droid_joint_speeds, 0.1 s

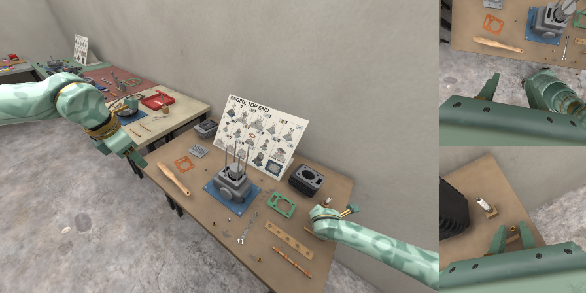R joints 30 54 -62 102 36 -99 -36, 433 -416 21, 39 -55 -73, -82 -57 -1, 29. L joints 120 56 -115 112 -104 77 -13, 485 239 301, 19 -18 -96, -70 -72 0, 55. Torso joints 337. Base. Head 0 41. Camera 151 0 641, 75 0 -66, 0 -100 0

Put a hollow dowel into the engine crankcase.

[0.00, -0.02, -0.01, -0.05, -0.03, 0.03, -0.01, 0.74, 0.00, 0.00, 0.00, 0.00, 0.00, 0.00, 0.00, 0.50, 0.000, 0.000, 0.000, 0.00, 0.00, 0.00]
